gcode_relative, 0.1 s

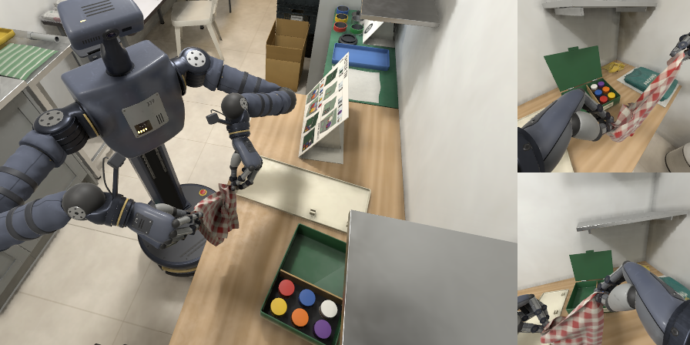R 548 -104 403, 11 73 -68, 98 4 19, 0, tips 16 40 125, 25 49 125, 6 48 126, -10 43 56, -22 42 51. L 485 60 301, 10 -57 -82, -99 -14 -2, 0, tips 15 -37 125, 26 -46 124, 6 -47 125, -10 -43 56, -22 -41 51. Base. Camera 874 -206 1002, -44 40 -81, 67 74 0

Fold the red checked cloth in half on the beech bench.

T1 G91 G1 X-0.2 Y0.7 Z15.0 A-2.6 B1.5 C1.9 S0.5
T2 G91 G1 X2.4 Y-5.7 Z-1.5 A-2.2 B-0.3 C0.4 S0.0
